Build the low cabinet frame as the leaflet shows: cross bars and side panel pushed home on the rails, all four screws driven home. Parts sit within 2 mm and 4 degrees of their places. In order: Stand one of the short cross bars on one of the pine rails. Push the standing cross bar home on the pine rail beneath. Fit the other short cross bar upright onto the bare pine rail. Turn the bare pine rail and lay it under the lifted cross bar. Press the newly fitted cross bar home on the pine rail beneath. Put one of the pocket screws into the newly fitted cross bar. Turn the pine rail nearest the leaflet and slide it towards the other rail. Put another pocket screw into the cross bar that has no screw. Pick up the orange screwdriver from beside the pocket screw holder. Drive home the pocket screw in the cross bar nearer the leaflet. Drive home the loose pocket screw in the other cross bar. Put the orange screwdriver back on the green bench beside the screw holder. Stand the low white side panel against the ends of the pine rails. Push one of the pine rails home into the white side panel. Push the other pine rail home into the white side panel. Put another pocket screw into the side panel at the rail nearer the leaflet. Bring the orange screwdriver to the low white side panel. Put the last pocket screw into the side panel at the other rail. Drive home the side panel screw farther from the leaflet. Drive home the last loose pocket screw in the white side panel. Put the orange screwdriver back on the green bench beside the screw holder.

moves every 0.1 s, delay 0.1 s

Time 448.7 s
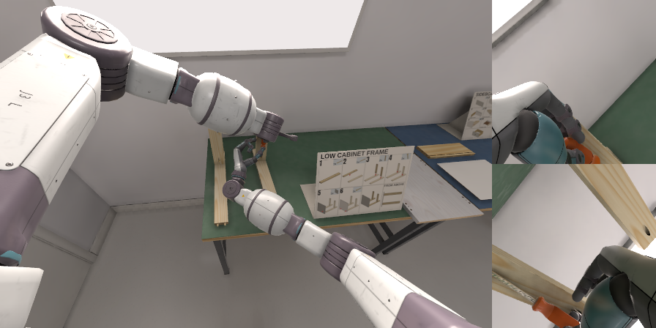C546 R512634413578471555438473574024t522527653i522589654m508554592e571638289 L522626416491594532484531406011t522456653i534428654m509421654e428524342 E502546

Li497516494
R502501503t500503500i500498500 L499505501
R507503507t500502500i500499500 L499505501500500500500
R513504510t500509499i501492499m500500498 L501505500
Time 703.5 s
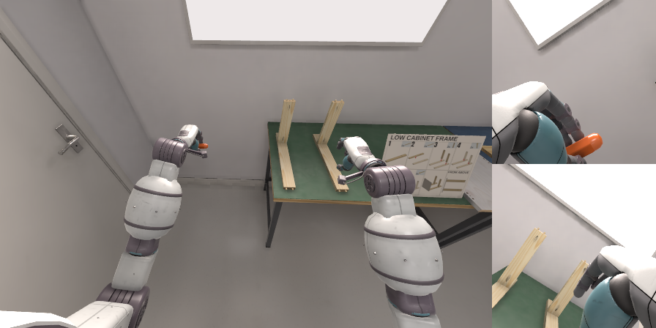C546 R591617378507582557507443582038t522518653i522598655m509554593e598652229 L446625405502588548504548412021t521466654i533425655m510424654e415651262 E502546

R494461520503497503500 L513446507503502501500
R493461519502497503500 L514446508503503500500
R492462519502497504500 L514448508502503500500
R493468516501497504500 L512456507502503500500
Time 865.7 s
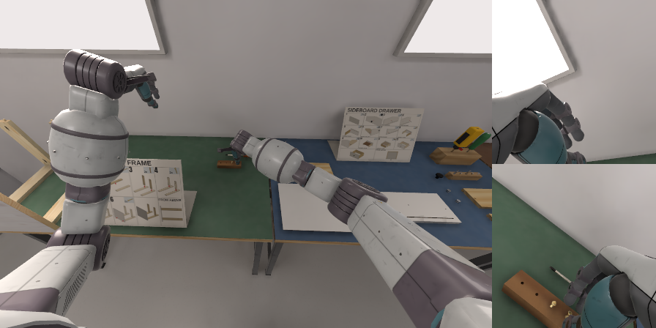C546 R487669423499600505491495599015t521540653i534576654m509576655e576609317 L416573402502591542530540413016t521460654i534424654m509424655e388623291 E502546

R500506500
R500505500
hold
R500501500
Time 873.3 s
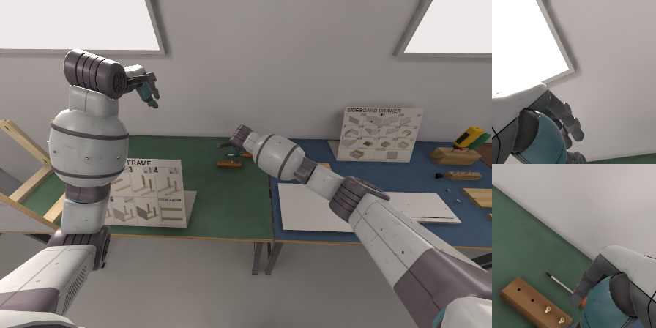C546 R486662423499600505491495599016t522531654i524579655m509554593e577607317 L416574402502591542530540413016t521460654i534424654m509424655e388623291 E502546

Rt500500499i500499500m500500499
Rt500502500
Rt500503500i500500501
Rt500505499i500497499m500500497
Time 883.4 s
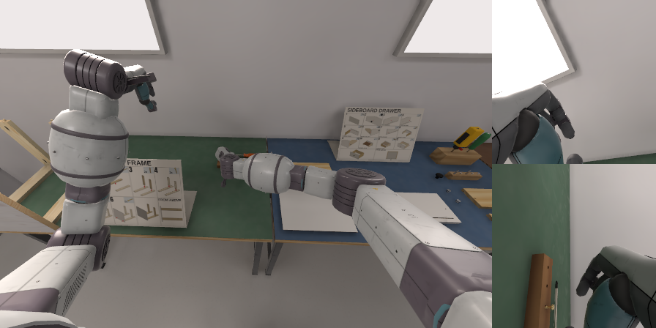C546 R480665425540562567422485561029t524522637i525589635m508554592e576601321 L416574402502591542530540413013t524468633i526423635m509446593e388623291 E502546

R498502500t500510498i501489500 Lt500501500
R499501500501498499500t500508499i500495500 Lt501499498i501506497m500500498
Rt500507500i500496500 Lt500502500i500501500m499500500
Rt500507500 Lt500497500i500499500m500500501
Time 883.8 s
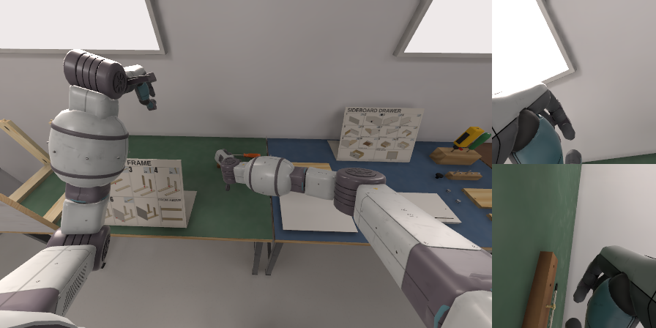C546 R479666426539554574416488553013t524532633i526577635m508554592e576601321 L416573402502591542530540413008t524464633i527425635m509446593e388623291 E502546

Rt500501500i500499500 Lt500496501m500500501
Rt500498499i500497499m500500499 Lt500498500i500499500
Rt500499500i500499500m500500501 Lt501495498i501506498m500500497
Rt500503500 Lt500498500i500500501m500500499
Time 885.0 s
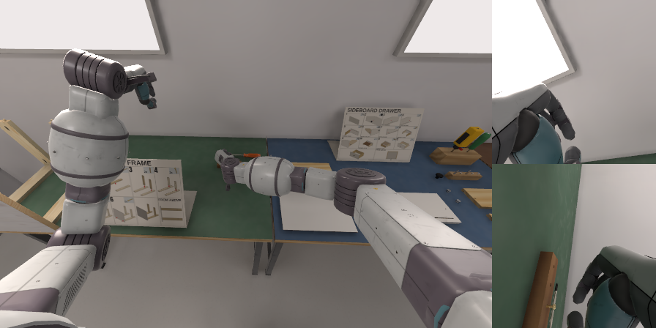C546 R479666426539554574416488553004t524541633i527575635m508554593e576601321 L416573402502591542530540413004t524459633i526424635m508446593e388623292 E502546

hold
R501504498
R501510497e499503499
R501515497e497505498
R500514499e496506498
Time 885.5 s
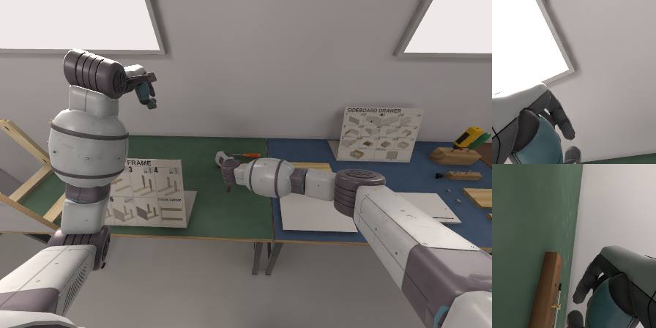C546 R479669425539554574416488553003t524541633i527575635m508554593e576602321 L416573402502591542530540413004t524459633i526424635m508446593e388623292 E502546

R500512500e496506497
R500511500e496505497
R500509500e497504498
R500508499e497504498
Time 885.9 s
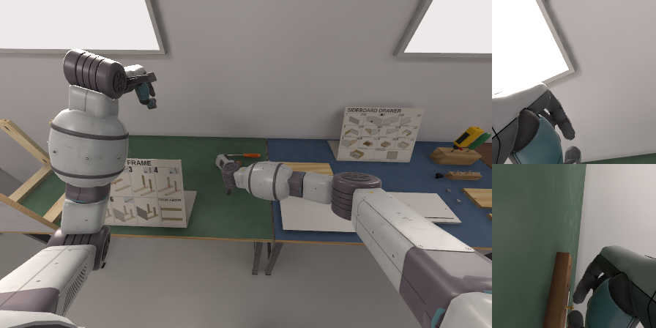C546 R479673425539554574416488553003t524541633i527575635m508554593e575604320 L416573402502591542530540413004t524459633i526424635m508446593e388623292 E502546

R501508499e498504499
R501504500
R501504501
R501504501
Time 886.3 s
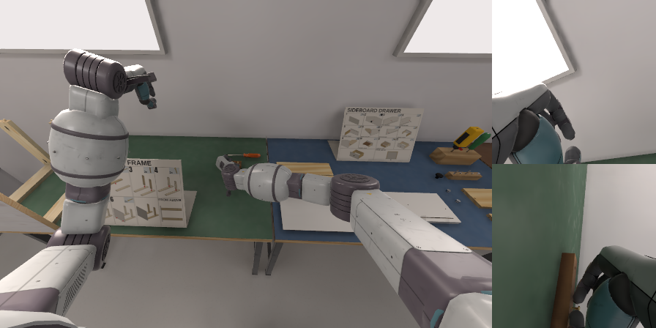C546 R479675425539554574416488553003t523542632i527575635m508554593e574605320 L416573402502591542530540413004t524459633i526424635m508446593e388623292 E502546

R500504501t502499501
hold
Rt503499502i500500501
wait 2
R501503501
R501502501t502500501i500498500
Rt502504501i501495500
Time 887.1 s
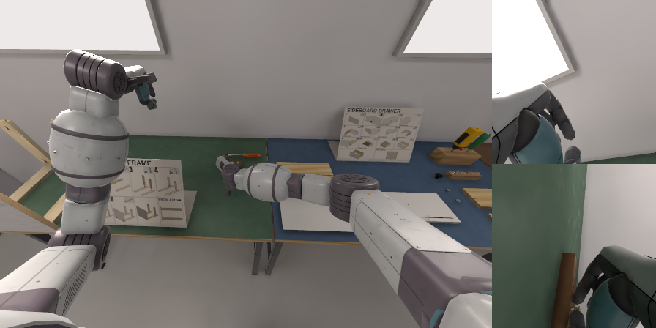C546 R479675425539554574416488553002t523542633i527575636m508554593e574605320 L416573402502591542530540413004t524459633i526424635m508446593e388623292 E502546

hold
Ri501494499
Rt501504500i501494500
hold
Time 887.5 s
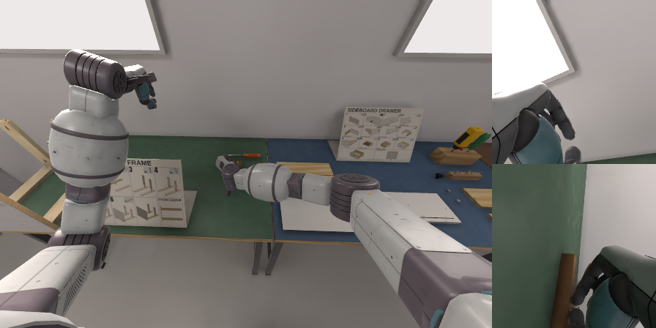C546 R479675425539554574416488553000t524545633i527572636m508554593e574605320 L416573402502591542530540413004t524459633i526424635m508446593e388623292 E502546

Rt500504500i500494500
Rt500504500i500495499
Rt500504500
Rt501501499i501496498m500500499
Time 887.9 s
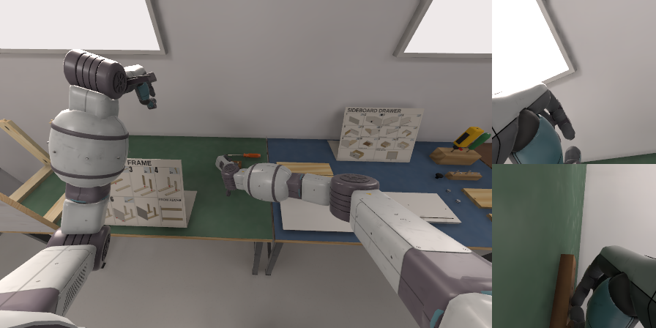C546 R479675425539554574416487553000t524549634i527569637m508554593e574605320 L416573402502591542530540413004t524459633i526424635m508446593e388623292 E502546

Rt501502497i501494497m500500496
Rt500502498i501493497
Rm500500496
Rt500503499m500500496
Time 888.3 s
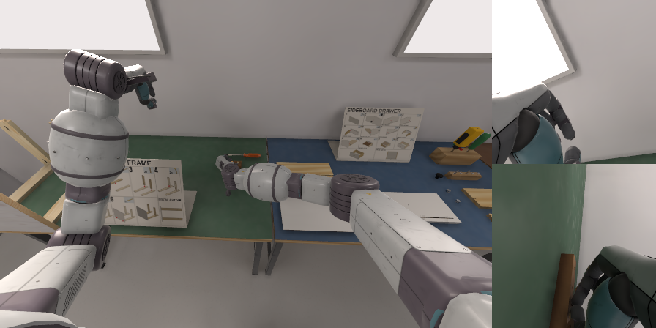C546 R479675425539554574416487553000t524549633i527568636m508554590e574605320 L416573402502591542530540413004t524459633i526424635m508446593e388623292 E502546

R502502500m500500496
R503501501m500500496
R503498501m500500496
R503495502
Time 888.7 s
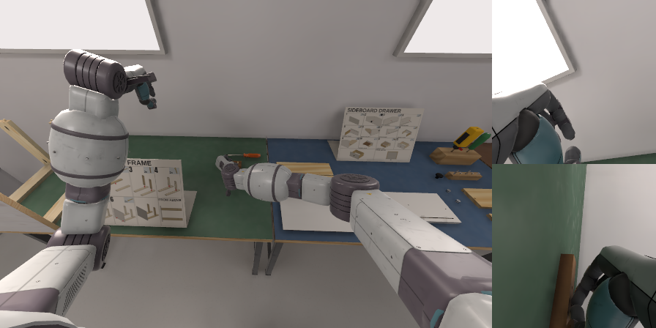C546 R479675425539554574416487553000t524549633i527568636m508554586e574605320 L416573402502591542530540413004t524459633i526424635m508446593e388623292 E502546

R503492503i501495497m500501497 L500500500
R503490503
R502490501t500503499i501496498
R501489501t500502499i501497498m500500501
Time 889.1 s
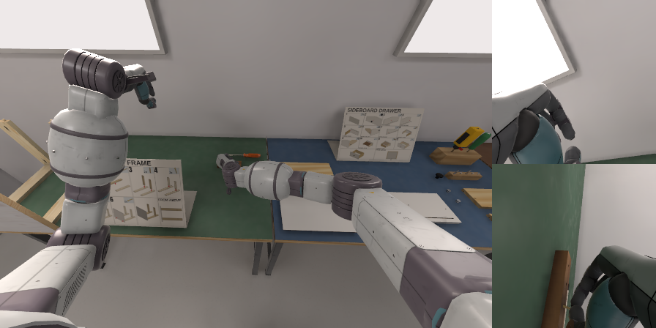C546 R480672426539554574416488553000t524549633i527567636m508555582e575603320 L416573402502591542530540413004t524459633i526424635m508446593e388623292 E502546

R500484501m500499502
R500480501m500499503e505488506
R500482500e504488506
R500490500
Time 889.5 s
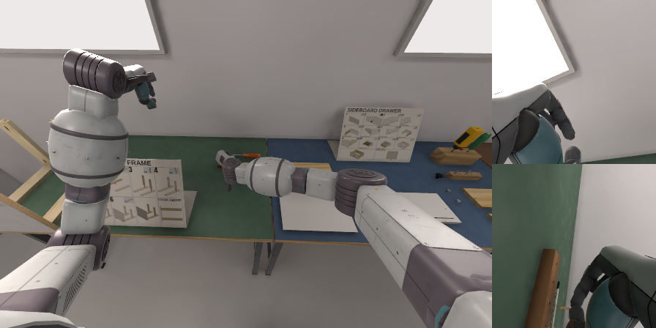C546 R480666426539554574416488553000t524549634i528567636m508554583e577600321 L416573402502591542530540413004t524459633i526424635m508446593e388623291 E502546

hold
hold
hold
R507493500499499505500
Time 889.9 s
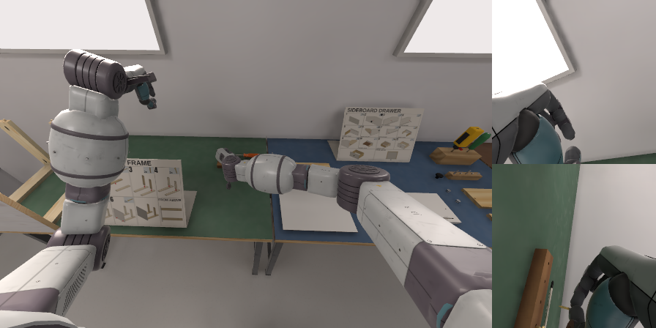C546 R480663426539554574416488553000t524549634i528567636m508554584e578599322 L416573402502591542530540413004t524459633i526424635m508446593e388623291 E502546

R515486500498498512500
R525476502495498519500
R530470502493499523500e549490487
R534464504492501525500t501503498i500497499e550486486
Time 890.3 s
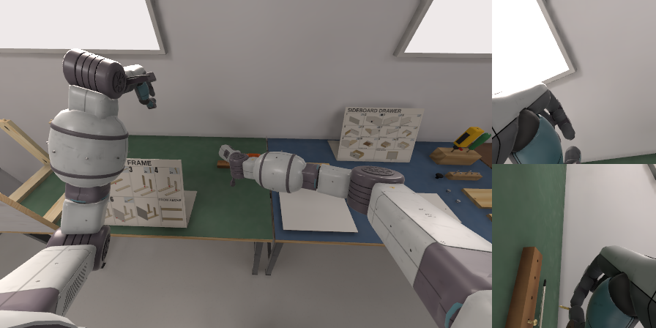C546 R485659426530562573418478552000t524549634i528567636m508554584e588598320 L416573402502591542530540413004t524459633i526424635m508446593e388623291 E502546

R534464504490502526500t501504498
R534463505489505525500m500501499
R534463504487507524500i501496498m500501498
R533465504487510522500m500501497
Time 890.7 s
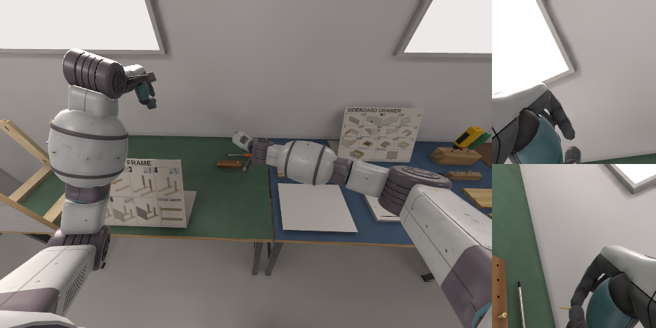C546 R497645427508577563431459559000t524549633i527567637m508554584e606592314 L416573402502591542530540413004t524459633i526424635m508446593e388623291 E502546

R532465504487512520500e525481493
R530467504486514519500
R529466504487515518500t500503498i500497498m500499501
R528469503487517517500m500499502
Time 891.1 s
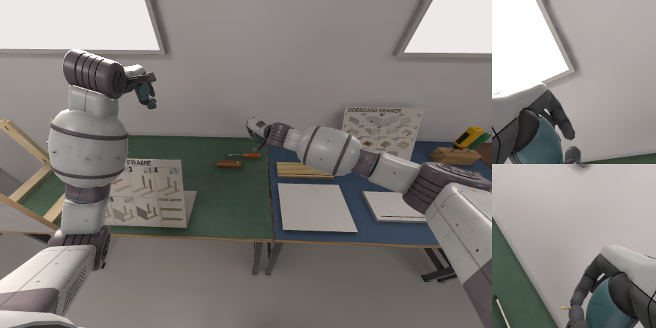C546 R509631428493587548455454576000t525549633i528567637m508555581e616585311 L416573402502591542530540413004t524459633i526424635m508446593e388623291 E502546

R526470502488518516500m500499503
R525469502489519515500t501503499e509491497
R524471501489520514500
R523472500490521513500
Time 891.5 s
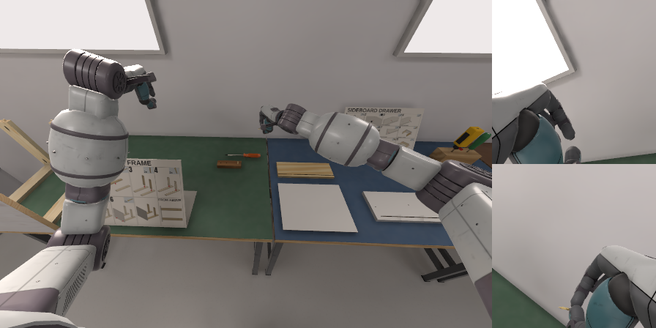C546 R520619428481591536485461591000t524549633i527567636m508554584e621582308 L416573402502591542530540413004t524459633i526424635m508446593e388623291 E502546

R522474500491522513500t501504498
R521475500492523512500i501496498m500501499
R519476500493524512500m500501498e498498503
R518477499495524511500m500501497e497498504
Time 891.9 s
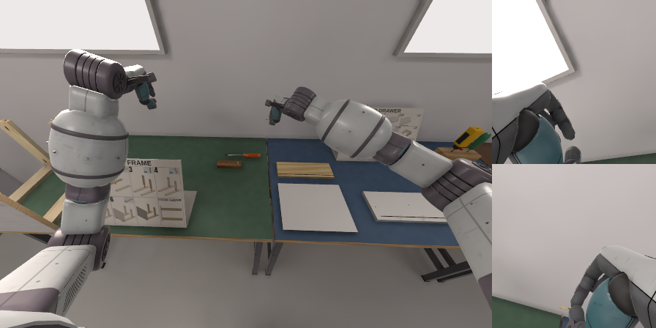C546 R529607428473591531520474594000t524549633i527567636m508554584e623581308 L416573402502591542530540413004t524459633i526424635m508446593e388623291 E502546

R517479498496524511500e496499504
R517479498498525510500e494501505
R515480498499525510500e491501506
R514482498500525509500
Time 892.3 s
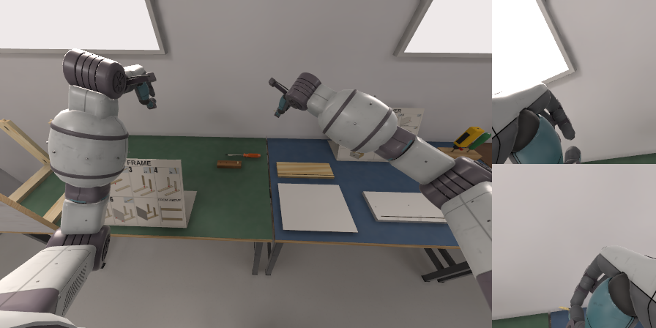C546 R536598427469588536554485583000t525549633i528567636m508555581e622581309 L416573402502591542530540413004t524459633i526424635m508446593e388623291 E502546

R513482498501525509500
R512484498503526508500
R511486498504526508500
R510487499506526507500e484504510
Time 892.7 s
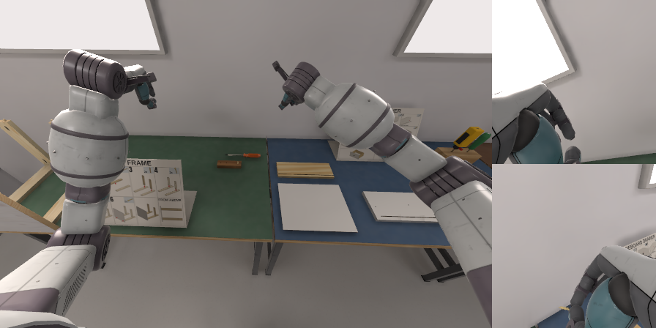C546 R542590427471583548580494559000t525549633i528567636m508555581e618583311 L416573402502591542530540413004t524459633i526424635m508446593e388623291 E502546

R510487499507525506500e484502510
R507490499507521505500
R505493500506516503500
R502497500503509501500
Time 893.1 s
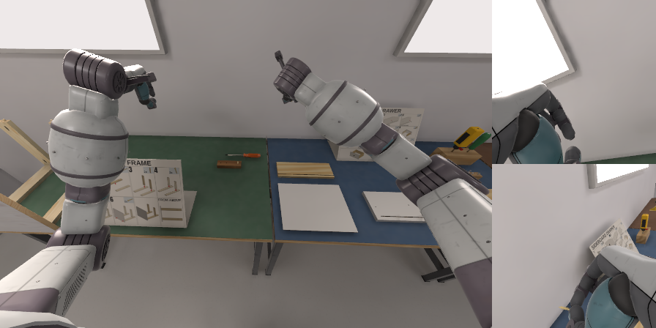C546 R546585426480575563595500530000t525549633i528567636m508555581e612585314 L416573402502591542530540413004t524459633i526424635m508446593e388623291 E502546

hold
hold
Rt500503499i500497499m500500501
Rm500499502
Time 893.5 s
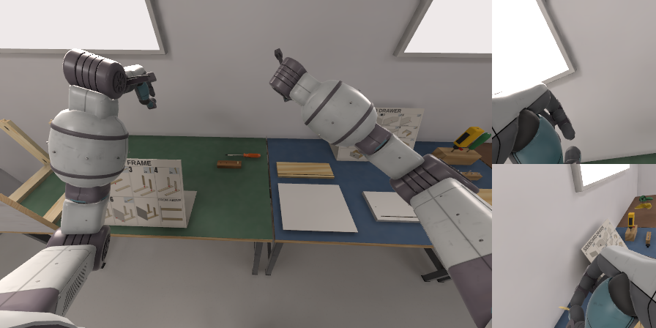C546 R547584427485573566598500522000t525549633i528567636m508555581e610585315 L416573402502591542530540413004t524459633i526424635m508446593e388623291 E502546

Rm500499503
B498503500
B496507499
B494511498
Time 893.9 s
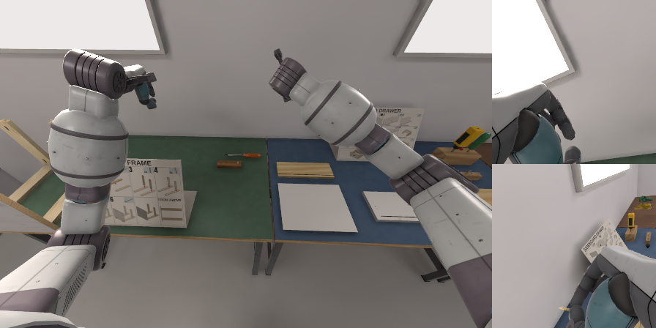C546 R547584427485573566597500522000t524549633i527567637m508554584e609585315 L416573402502591542530540413004t524459633i526424635m508446593e388623291 E502546

B493514498
B491517498
B489520497
B487523496
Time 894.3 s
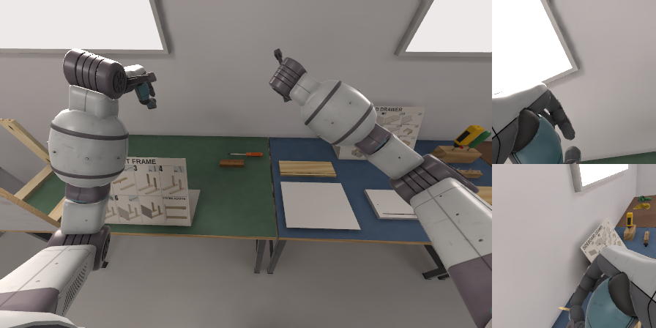C546 R547584427485573566597500522000t524549634i527567637m508554584e610585315 L416573402502591542530540413004t524459633i526424635m508446593e388623292 E502546

B486526496
B484529496
B483532496
R499500500 B481535495
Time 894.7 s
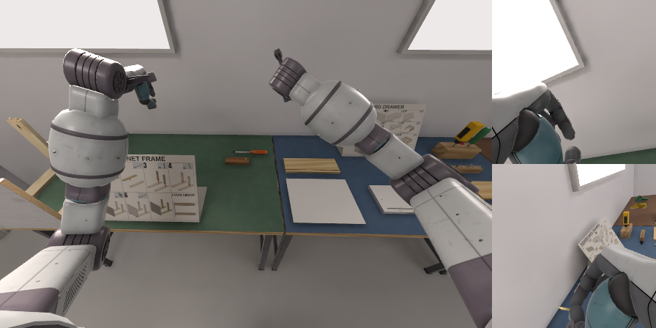C546 R547584427485573566597500522000t524549634i527567637m508554584e609585315 L416573402502591542530540413004t524459633i526424635m508446593e388623291 E502546

B480537495
B479538495
B479539495
B478540494
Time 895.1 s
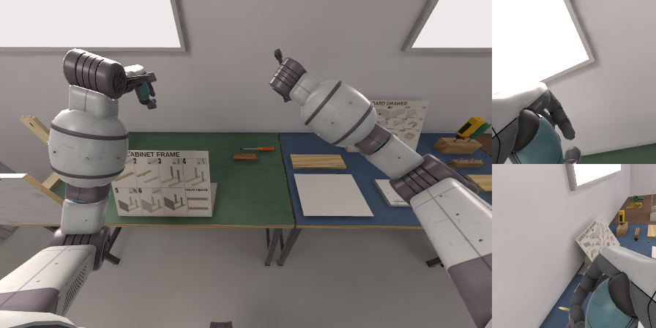C546 R547584427485573566597500522000t524549634i527567637m508554584e610585315 L416573402502591542530540413004t524459633i526424635m508446593e388623291 E502546

B478542494
B477542494
B477543494
B477542494
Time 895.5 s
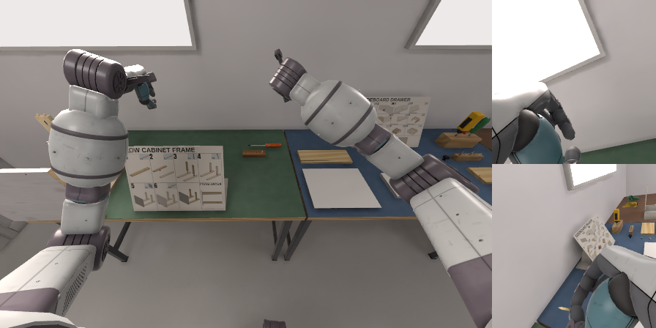C546 R547584427485573566597500522000t524549634i527567637m508554584e610585315 L416573402502591542530540413004t524459633i526424635m508446593e388623291 E502546

B477542494
B478542494
B478541494
B479540494
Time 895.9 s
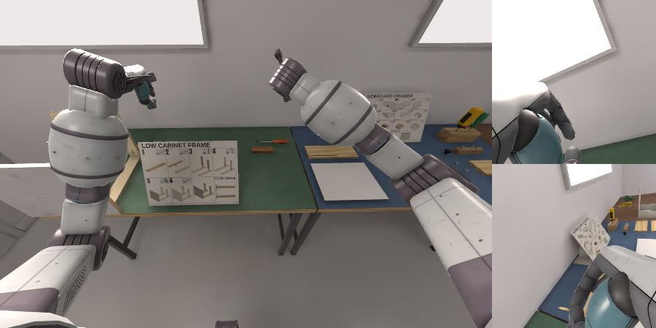C546 R547584427485573566597500522000t524549634i527567637m508554584e610585315 L416573402502591542530540413004t524459633i526424635m508446593e388623292 E502546

B479538495
B480536495
B482534495
B483532495
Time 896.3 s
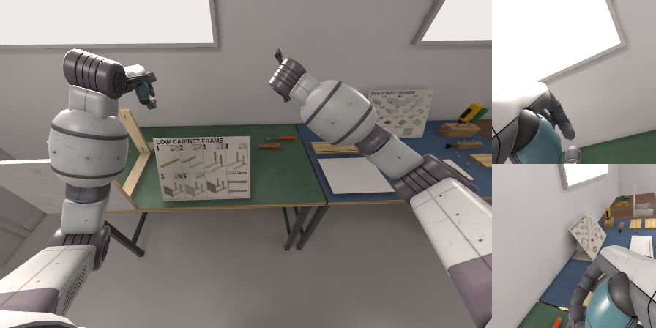C546 R547584427485573566597500522000t524549634i527567637m508554584e610585315 L416573402502591542530540413004t524459633i526424635m508446593e388623292 E502546

B484529496
B485526496
B488523497
B489520497
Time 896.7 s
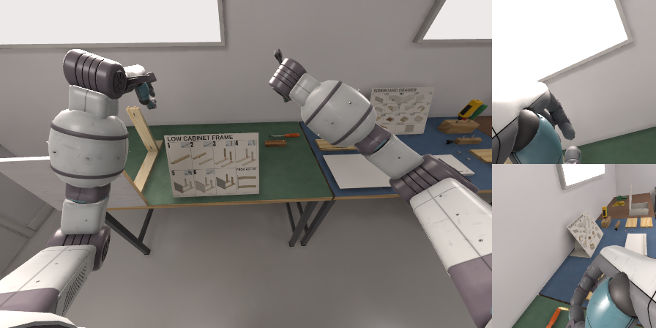C546 R547584427485573566597500522000t524549634i527567637m508554584e610585315 L416573402502591542530540413004t524459633i526424635m508446593e388623291 E502546

B491517498
B492514498
B495510499
B496507499
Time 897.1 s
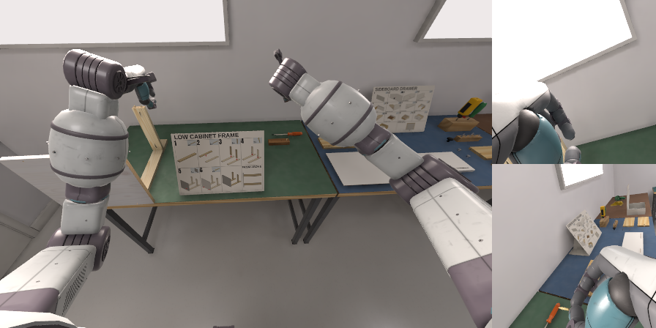C546 R547584427485573566597500522000t524549634i527567637m508554584e610585315 L416573402502591542530540413004t524459633i526424635m508446593e388623292 E502546

hold
hold
B500502500
B499504499
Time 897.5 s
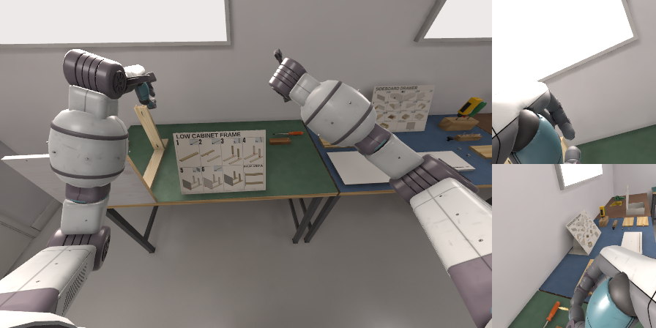C546 R547584427485573566598500522000t524549634i527567637m508554584e610585315 L416573402502591542530540413004t524459633i526424635m508446593e388623292 E502546

B499506499
B498508499
B498511499
B497512498
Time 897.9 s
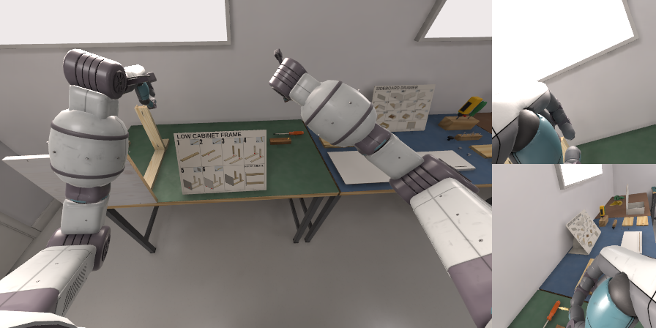C546 R547584427485573566597500522000t524549634i527567637m508554584e610585315 L416573402502591542530540413004t524459633i526424635m508446593e388623291 E502546

B497514498
B496515498
B496517498
B495519498
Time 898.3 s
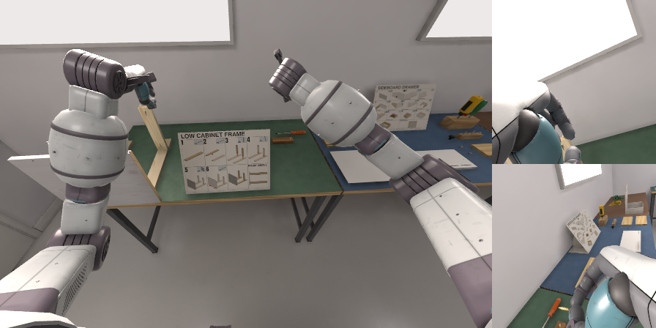C546 R547584427485573566597500522000t524549634i527567637m508554584e609585315 L416573402502591542530540413004t524459633i526424635m508446593e388623291 E502546

B495521498
B495522497
B494524497
B494526496
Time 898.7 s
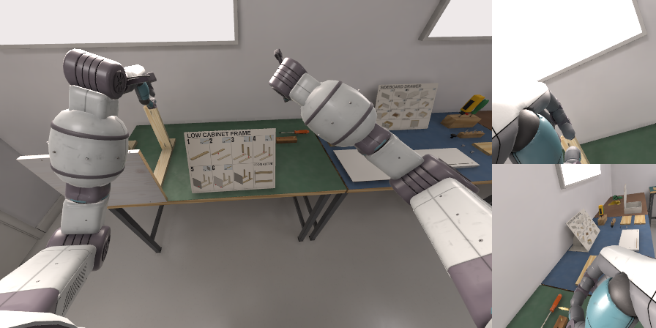C546 R547584427485573566597500522000t524549634i527567637m508554584e610585315 L416573402502591542530540413004t524459633i526424635m508446593e388623292 E502546

B494527496
B493528496
B493530497
B492532496
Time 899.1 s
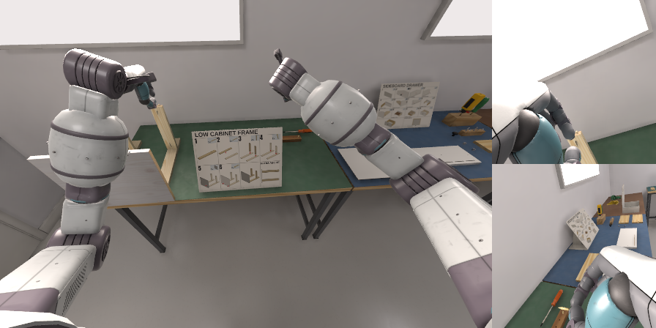C546 R547584427485573566597500522000t524549634i527567637m508554584e610585315 L416573402502591542530540413004t524459633i526424635m508446593e388623291 E502546

B492533496
B492534496
B492535496
B492536495
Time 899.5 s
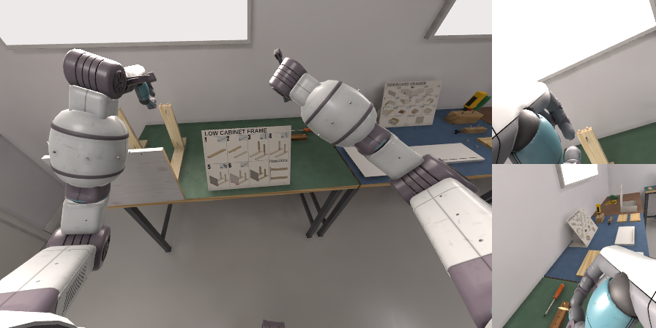C546 R547584427485573566597500522000t524549634i527567637m508554584e610585315 L416573402502591542530540413004t524459633i526424635m508446593e388623292 E502546

B491537495
B491538495
B491540495
B491541495
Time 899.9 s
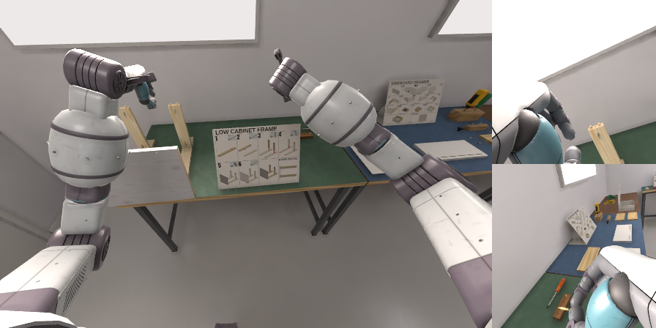C546 R547584427485573566597500522000t524549634i527567637m508554584e610585315 L416573402502591542530540413004t524459633i526424635m508446593e388623291 E502546

B490541495
B490541495
B490542494
B490543494
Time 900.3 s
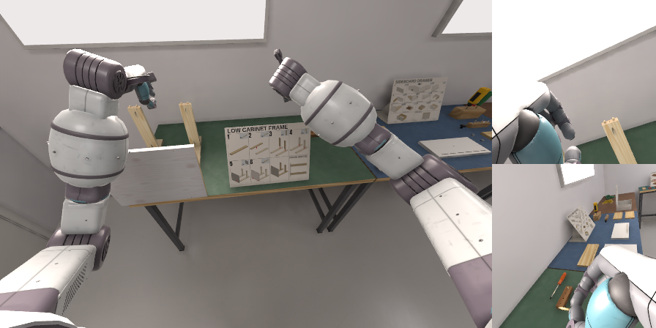C546 R547584427485573566597500522000t524549634i527567637m508554584e610585315 L416573402502591542530540413004t524459633i526424635m508446593e388623291 E502546

B490544494
B490544495
B490544495
B489544495
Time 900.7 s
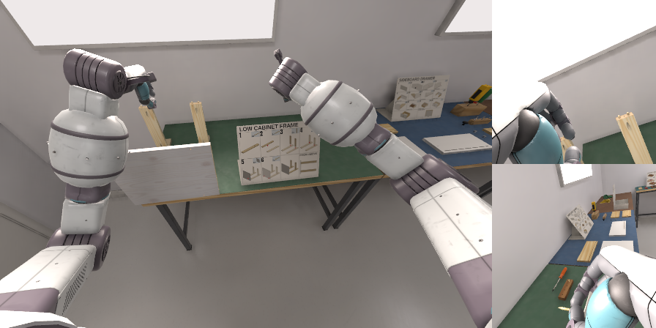C546 R547584427485573566597500522000t524549634i527567637m508554584e610585315 L416573402502591542530540413004t524459633i526424635m508446593e388623292 E502546

B489544494
B490545494
B490545494
B490545494
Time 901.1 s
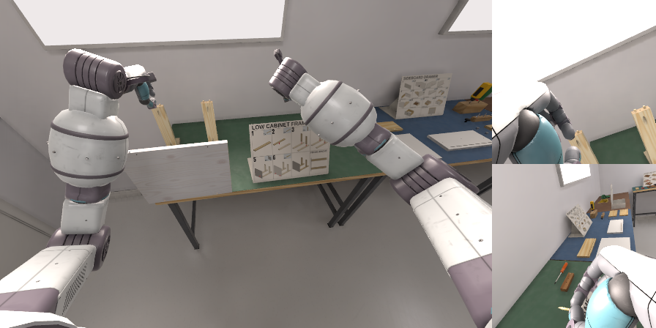C546 R547584427485573566597500522000t524549634i527567637m508554584e610585315 L416573402502591542530540413004t524459633i526424635m508446593e388623292 E502546

B489544494
B490544495
B490543495
B490543495
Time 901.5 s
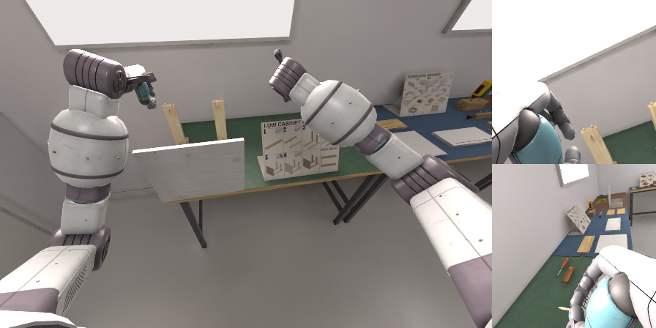C546 R547584427485573566597500522000t524549634i527567637m508554584e610585315 L416573402502591542530540413004t524459633i526424635m508446593e388623291 E502546

B490542494
B490542494
B490542495
B490541495
